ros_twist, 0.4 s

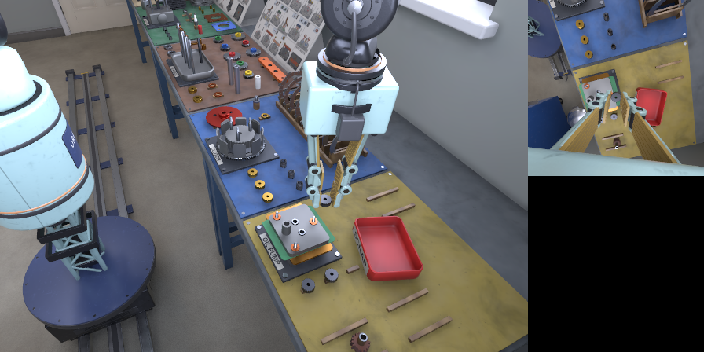R 622 -597 130, 0 0 -100, 93 -37 0, 24. Camera 344 -944 584, 29 66 -69, 92 -40 0

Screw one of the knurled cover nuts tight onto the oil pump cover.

twist: {linear: {x: -0.040, y: 0.000, z: 0.000}, angular: {x: 0.01, y: 0.01, z: 1.42}}
gripper: {position: 0.018}
